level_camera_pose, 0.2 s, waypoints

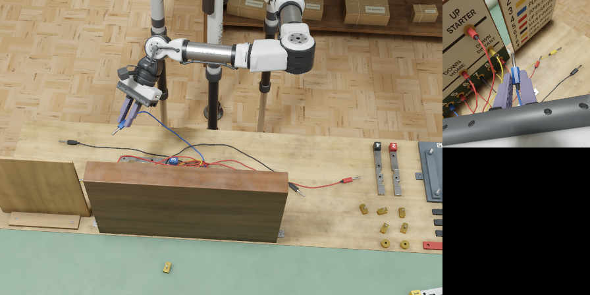R -229 1352 986, -43 70 -56, -80 -2 59, 14. Base. Camera 1596, 2 83 55, 100 -3 0
R443838497457570444420498559014 B500500500

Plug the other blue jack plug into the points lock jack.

R454834488470571436409499542000
